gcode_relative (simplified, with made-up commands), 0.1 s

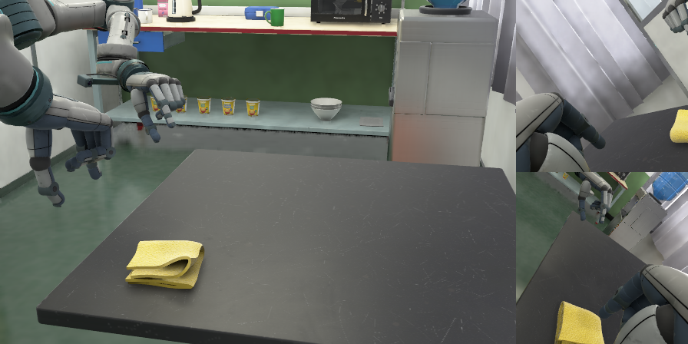R 577 -219 177, 1 14 -99, 4 99 14, 31, tips 15 13 122, 15 82 123, 6 37 87, -8 32 78, -18 32 70. L 484 121 145, 49 -32 -81, -75 31 -58, 26, tips 15 -17 122, 15 -79 123, 6 -37 87, -9 -32 79, -18 -32 71. Camera 1048 -745 436, -37 86 -35, 92 40 0

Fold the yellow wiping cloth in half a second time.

M2
